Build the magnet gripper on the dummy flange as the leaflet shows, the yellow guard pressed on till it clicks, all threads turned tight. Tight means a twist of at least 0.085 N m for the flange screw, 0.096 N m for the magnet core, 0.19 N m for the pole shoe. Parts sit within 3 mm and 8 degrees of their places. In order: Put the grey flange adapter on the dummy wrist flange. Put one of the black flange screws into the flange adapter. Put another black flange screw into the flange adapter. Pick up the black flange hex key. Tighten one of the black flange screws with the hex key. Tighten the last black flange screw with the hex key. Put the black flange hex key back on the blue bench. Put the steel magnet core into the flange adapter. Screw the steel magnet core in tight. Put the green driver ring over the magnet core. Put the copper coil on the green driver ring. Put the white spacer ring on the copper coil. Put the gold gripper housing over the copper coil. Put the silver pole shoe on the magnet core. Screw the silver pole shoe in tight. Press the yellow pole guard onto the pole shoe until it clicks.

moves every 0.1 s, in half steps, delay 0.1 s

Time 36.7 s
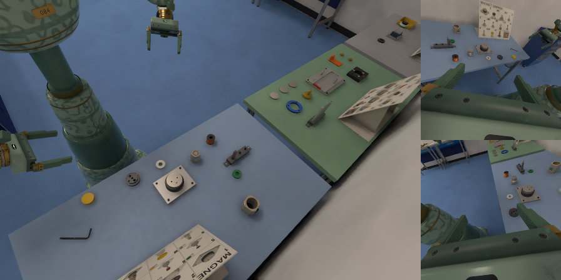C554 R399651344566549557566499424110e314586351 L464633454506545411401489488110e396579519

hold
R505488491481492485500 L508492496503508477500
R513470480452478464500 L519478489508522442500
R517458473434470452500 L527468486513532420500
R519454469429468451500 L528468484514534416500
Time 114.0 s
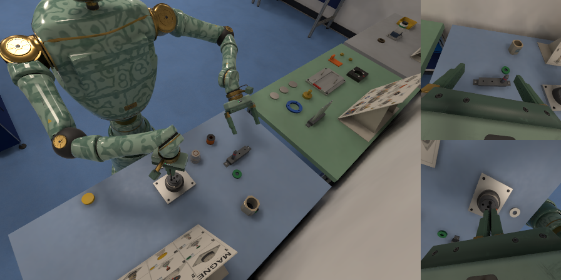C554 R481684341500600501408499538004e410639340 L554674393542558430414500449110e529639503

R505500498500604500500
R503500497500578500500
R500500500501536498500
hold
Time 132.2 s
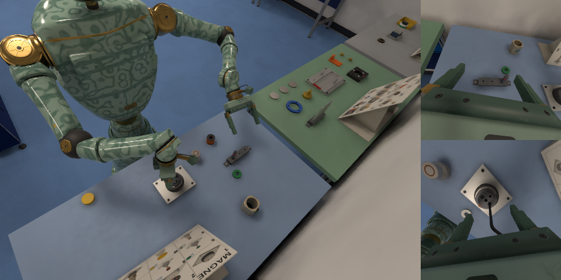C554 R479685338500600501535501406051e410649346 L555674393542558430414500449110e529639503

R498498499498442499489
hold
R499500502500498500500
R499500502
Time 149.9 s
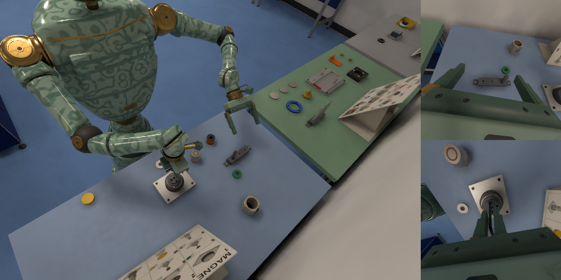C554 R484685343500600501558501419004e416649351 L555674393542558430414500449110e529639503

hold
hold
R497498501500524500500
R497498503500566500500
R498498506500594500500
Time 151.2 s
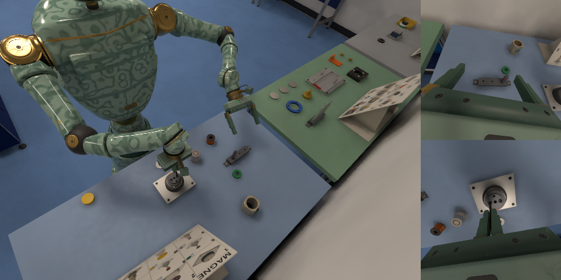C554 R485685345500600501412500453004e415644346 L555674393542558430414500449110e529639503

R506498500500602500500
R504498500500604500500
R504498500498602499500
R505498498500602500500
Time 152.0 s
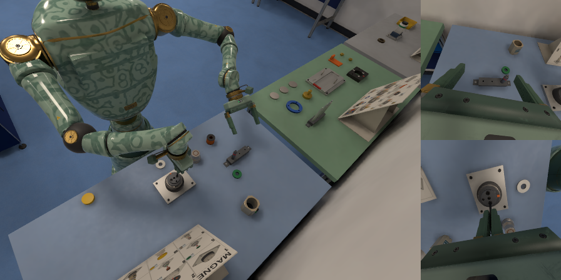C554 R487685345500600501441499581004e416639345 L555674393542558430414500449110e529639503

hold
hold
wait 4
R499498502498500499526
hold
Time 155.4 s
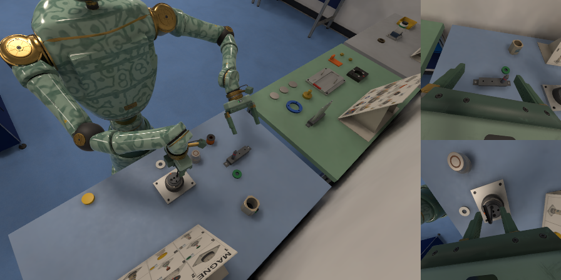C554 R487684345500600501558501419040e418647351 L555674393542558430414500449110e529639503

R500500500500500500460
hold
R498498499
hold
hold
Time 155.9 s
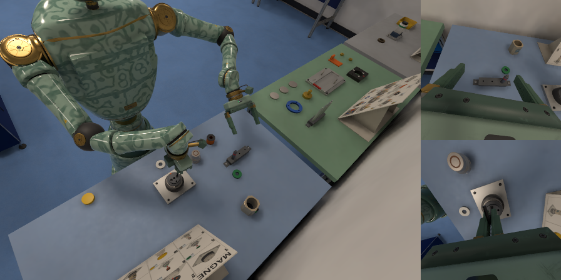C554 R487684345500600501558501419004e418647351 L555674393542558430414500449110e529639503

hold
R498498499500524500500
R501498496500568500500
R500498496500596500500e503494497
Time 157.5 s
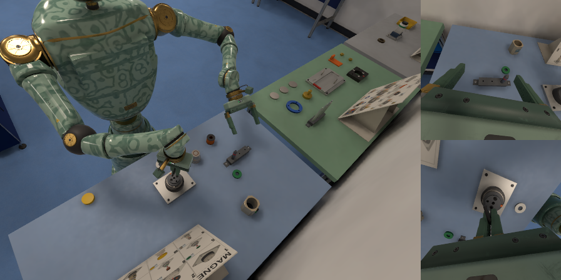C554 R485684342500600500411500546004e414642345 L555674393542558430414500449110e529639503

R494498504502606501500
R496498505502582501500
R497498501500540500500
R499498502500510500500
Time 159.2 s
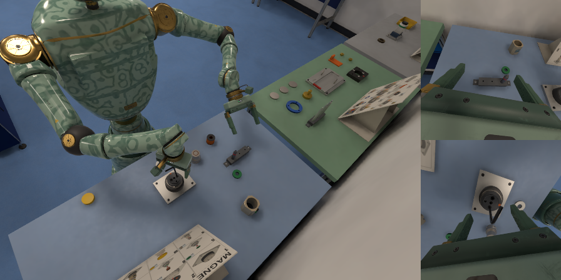C554 R484684343499600501401499514084e414643345 L555674393542558430414500449110e529639503

R498498499498396499500
R497498501500398500500
R500498500500398500500e504516512
R500500500500398500500
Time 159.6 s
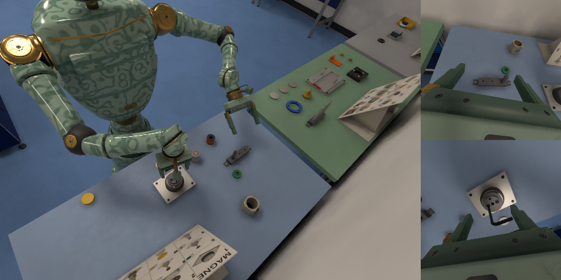C554 R484684343500600501420500440084e414646347 L555674393542558430414500449110e529639503

R499500502500398500500
R500498500500398500500
R498500499500398500500
R499500502501398498460
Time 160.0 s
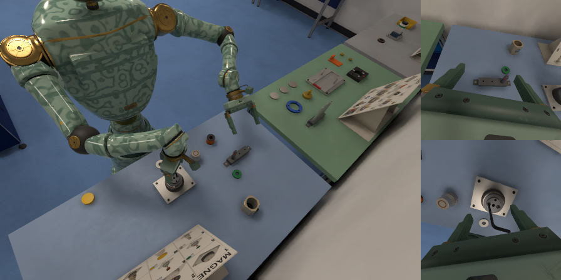C554 R484684343499600501486501401084e415648349 L555674393542558430414500449110e529639503

R499500502501398498460
R500498500498422499465
R500498500498462499500
hold
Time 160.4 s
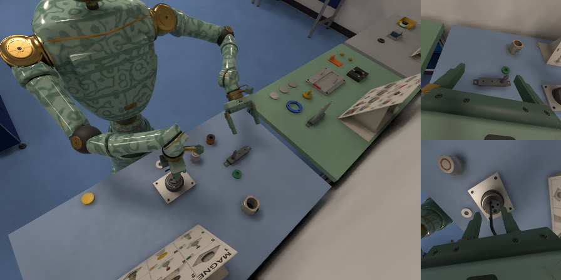C554 R484684343500600501548501412040e415649350 L555674393542558430414500449110e529639503

R498500499
hold
hold
hold
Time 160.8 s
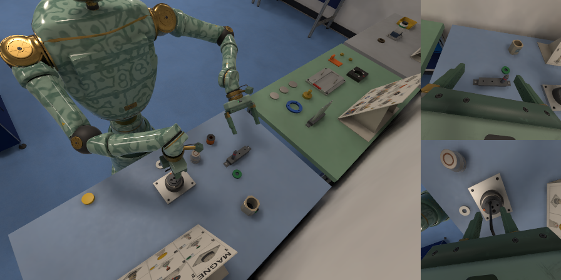C554 R484684343500600501549501413040e415649350 L555674393542558430414500449110e529639503

R499498502500500500460
hold
hold
R498500499
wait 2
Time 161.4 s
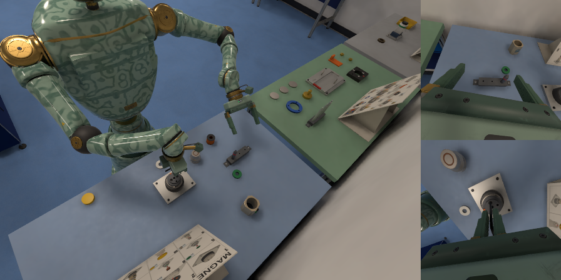C554 R484684343500600501549501413004e415649350 L555674393542558430414500449110e529639503

hold
hold
R499500502500526500500e502500505
R499500504500572500500
R500500506500604500500
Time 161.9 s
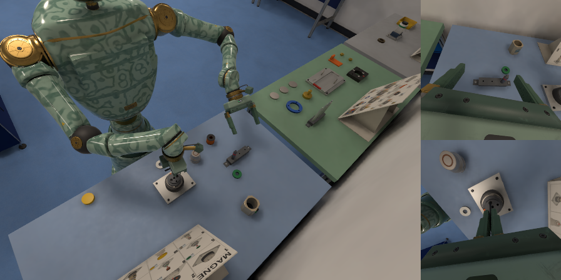C554 R484684343500600501535501406004e415649350 L555674393542558430414500449110e528639503

R500500506500612500500
R502500507500612500500
R502500507500614500500
R502500505500614500500e500494494
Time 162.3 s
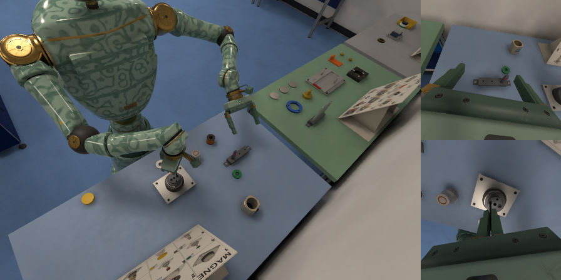C554 R484684344499600501453500412004e414646348 L554674393542558430414500449110e528639503

R505500504500614500500
R505500504500612500500
R506500502500614500500
R506500500500614500500
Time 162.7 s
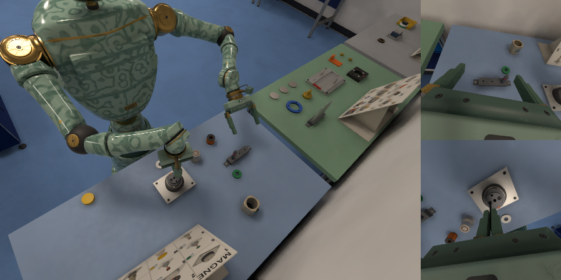C554 R485684345500600501402500479004e415644347 L555674393542558430414500449110e529639503

R505500498500612500500
R505500498500614500500
R503500497500614500500e503490499
R503500497500588500500
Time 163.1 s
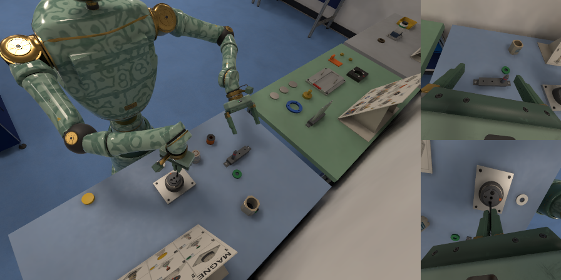C554 R487684345500600501421499561004e416640346 L555674393542558430414500449110e529639503

R501500498500540500500
hold
R498500499499500502500
hold
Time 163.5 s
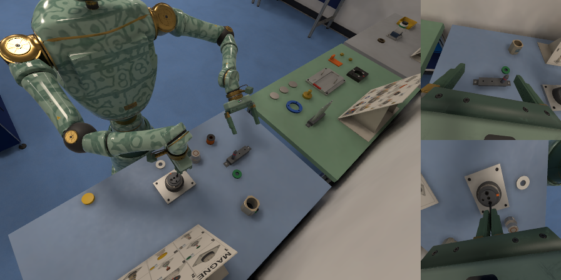C554 R487685345500600501442499581004e416640346 L555674393542558430414500449110e528639503

hold
R497500501498500499526
hold
R500498500500500500500
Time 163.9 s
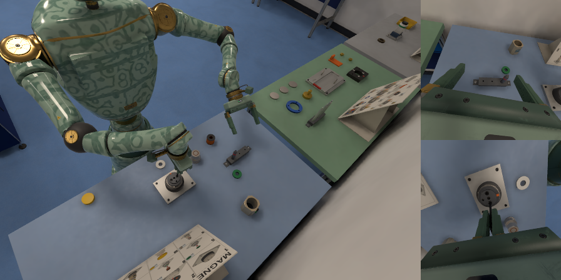C554 R487685345500600500442500581031e416640345 L555674393542558430414500449110e529639503

hold
R499498502500476500529
R499498502500436500500
R500500500500408500525
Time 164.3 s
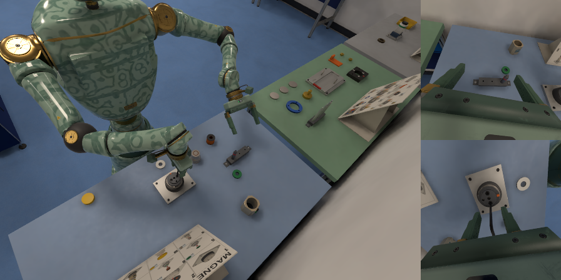C554 R487685345500600501431499572059e416640346 L555674393542558430414500449110e528639503

R500500500500398500500
R498498499500396500500
R497498501500396500500
R499500502498398499500
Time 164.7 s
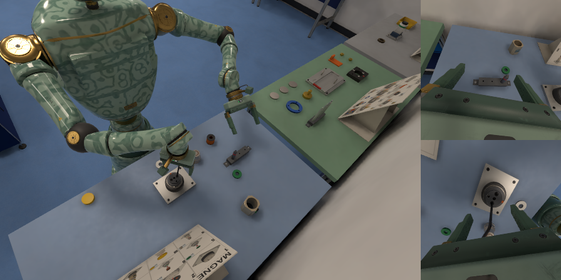C554 R487684345500600501400499503084e416642347 L555674393542558430414500449110e528639503

R500500500498398499500e503516510
R500498500500398500500
R499500502500398500500
R500500500500398500500
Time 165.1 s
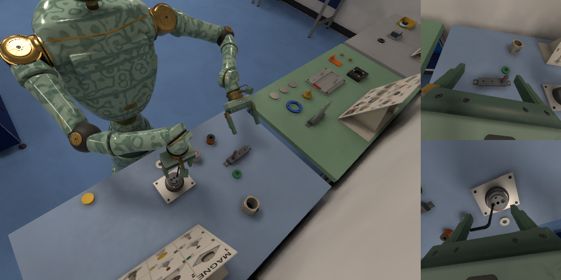C554 R487684345499600501427500432084e417645349 L555674393542558430414500449110e529639503

R498498499500398500500
R498498499500396500500
R499500502501396498500
R499500502501398498460
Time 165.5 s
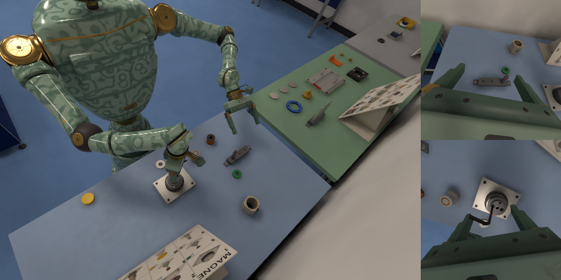C554 R487684345499600501497501400084e417646350 L555674393542558430414500449110e529639503

R500498500498398499460
R500498500498420499460
R499500502500462500489
hold
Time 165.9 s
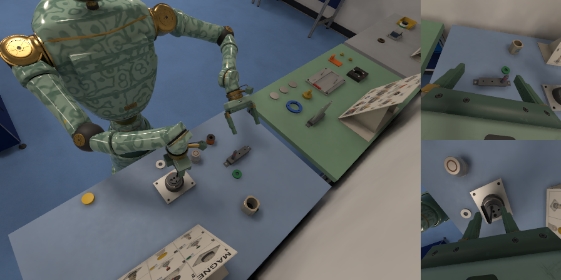C554 R487684345500600501558500418040e418647351 L555674393542558430414500449110e529639503

hold
hold
hold
R498498499500500500460
hold
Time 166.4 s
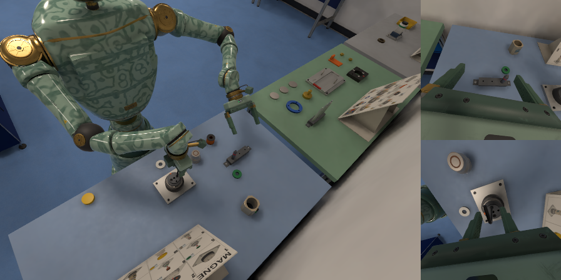C554 R487684345500600501558501419011e418647351 L555674393542558430414500449110e529639503

hold
hold
R500500500500524500500e502502505
R501500496500566500500
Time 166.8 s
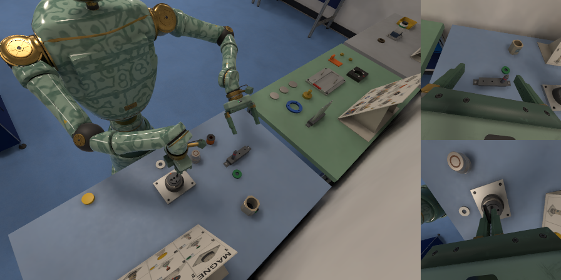C554 R487684344500600501552501415004e418647352 L555674393542558430414500449110e529639503

R501500496500594500500
R500500494500602500500
R500500496500602500500
R498500495500602500500
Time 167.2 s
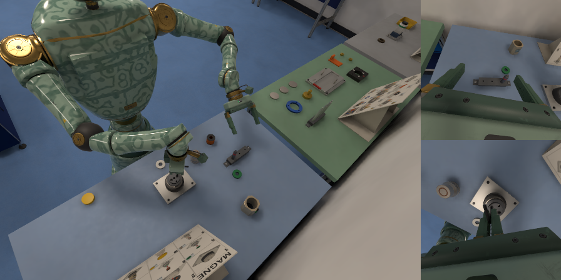C554 R487684343500600501480501402004e418645350 L555674393542558430414500449110e529639503

R498500495500602500500
R495500496500602500500
R495500496500602500500
R494500498500602500500e496498494
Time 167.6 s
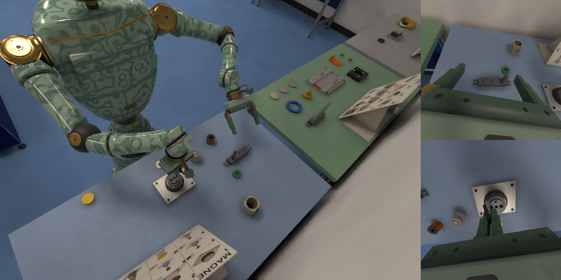C554 R487685342500600501417501444004e416644348 L555674393542558430414500449110e529639503

R494500498500602500500
R494500500500602500500
R494500500500604500500
R493500502499604502500
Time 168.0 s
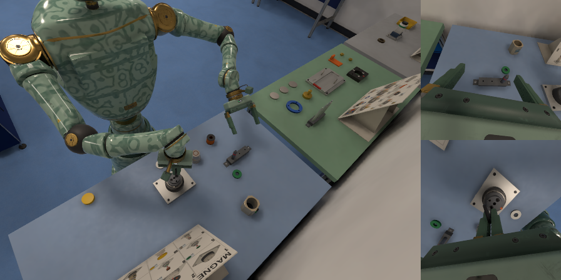C554 R485685342500600501402500519004e414643346 L555674393542558430414500449110e528639503

R493500502502602501500
R494500504502602501500
R495500502500580500500
R497500501500538500500
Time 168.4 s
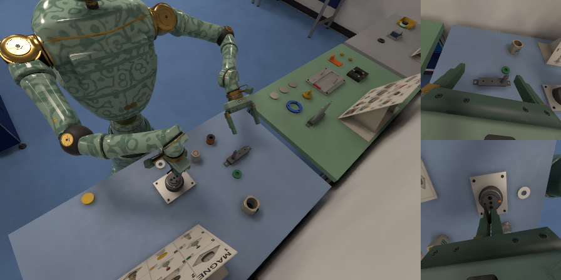C554 R484685343500600500439500579004e413641343 L555674393542558430414500449110e528639503

hold
hold
R498500499499500502526
hold
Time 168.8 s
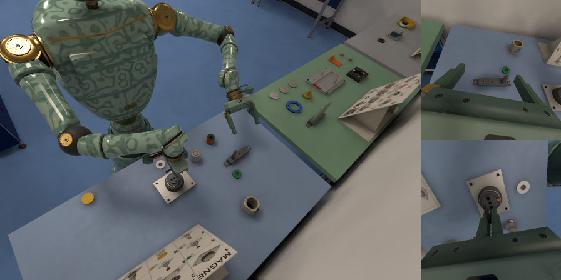C554 R484685343500600501442499581016e413641343 L555674393542558430414500449110e529639503

hold
hold
R499498502500492500530
R499498502500456500500
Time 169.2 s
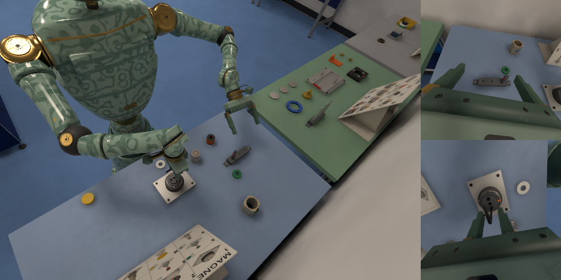C554 R484685342499600501440499580059e413640343 L555674393542558430414500449110e529639503

R499500502500418500525e503516510
R500500500500400500500
R500500500500398500500
R500498500501398498500
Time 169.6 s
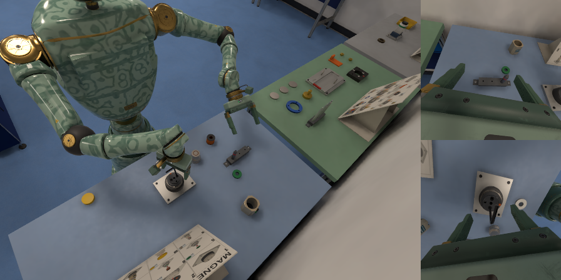C554 R484685343499600501403499523084e414643345 L555674393542558430414500449110e529639503

R499498502501398498500
R499500502498398499500
R500500500498396499500
R500498500500398500500e504514512
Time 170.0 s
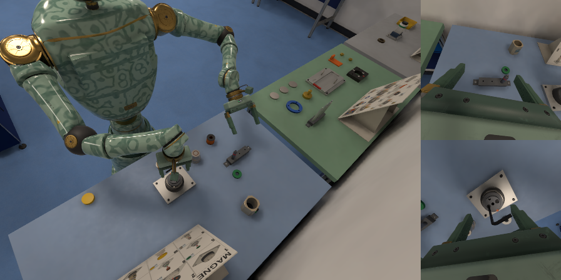C554 R484685343500600501415500447084e414645347 L555674393542558430414500449110e529639503

R497500501500398500500
R497500501498398499500
R500498500498398499500
R500500500500396500500
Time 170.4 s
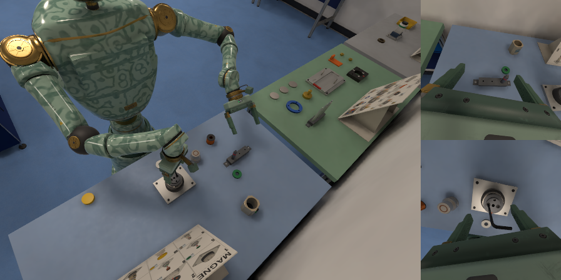C554 R484685343500600500477500403084e415648349 L555674393542558430414500449110e529639503

R500500500500396500460
R499500502500398500460e504510512
R499498502500406500464
R498498499500442500500
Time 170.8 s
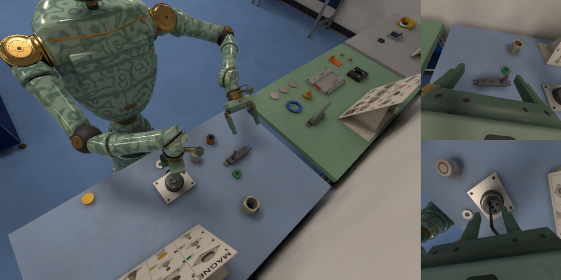C554 R484685343500600501551501414044e416649351 L555674393542558430414500449110e529639503

R498500499500480500500
hold
hold
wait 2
R500498500500500500460
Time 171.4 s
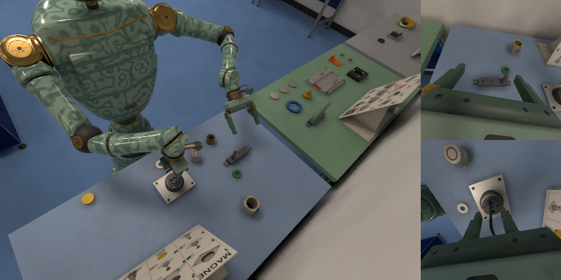C554 R484685343500600501558501419040e416650351 L555674393542558430414500449110e529639503

hold
hold
hold
hold
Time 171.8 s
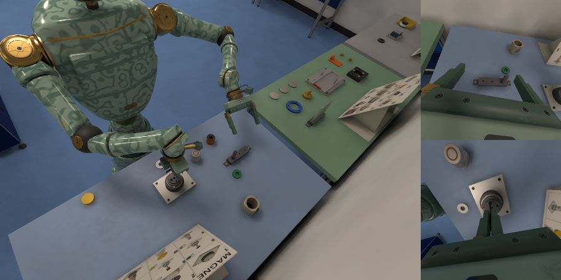C554 R484685343500600501558501419004e416649351 L555674393542558430414500449110e529639503

hold
R499500502500524500500
R498500506500566500500
R498500506500594500500
R498500506500602500500e494498493
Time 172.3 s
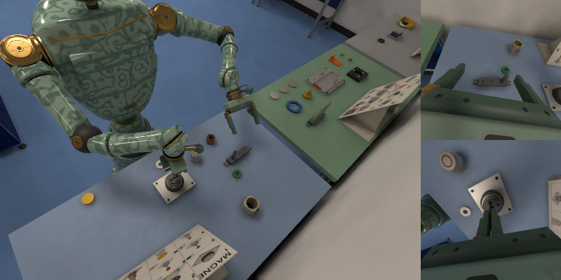C554 R484685343499600501529501404004e415648350 L554674393542558430414500449110e529639503

R500500506500604500500
R500500506498604499500
R502500507500604500500
R502500505500604500500
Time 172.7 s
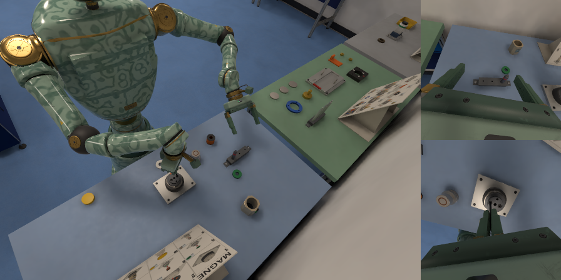C554 R484685345500600500452500412004e414647348 L555674393542558430414500449110e529639503

R505500504500604500500
R505500504500604500500e503492499
R506500502500604500500
R504500500500604500500
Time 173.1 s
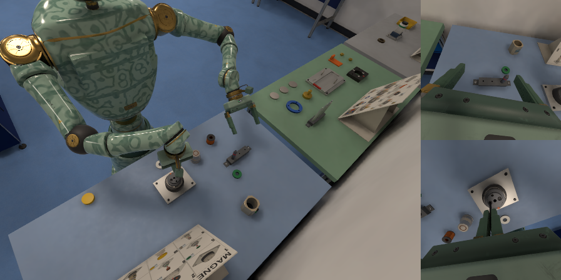C554 R485685345499600501404500473004e415644347 L555674393542558430414500449110e529639503

R504500500500604500500
R505500498500604500500
R503500499500580500500
R500500500500540500500
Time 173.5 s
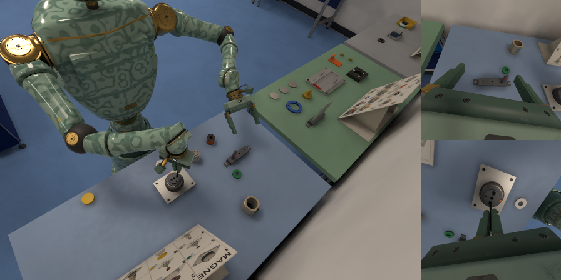C554 R487685345500600501412499547004e415641346 L555674393542558430414500449110e529639503

hold
hold
R501500498499534502500
R501500498499564502500
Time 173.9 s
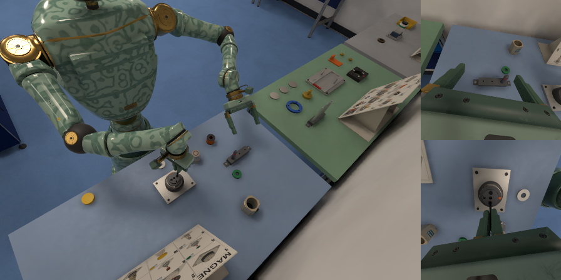C554 R487685345500600501419499558004e416641346 L555674393542558430414500449110e529639503

R501500498500548500500
R500500500500518500500
hold
hold
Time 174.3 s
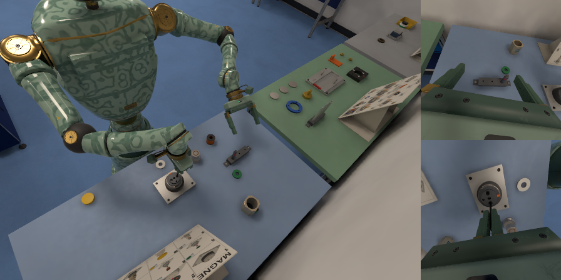C554 R487685345500600501438500578005e416640345 L555674393542558430414500449110e529639503

R497498501500478500500
R497498503500458500500e502510505
R497498501499470502500
R499498502500488500540
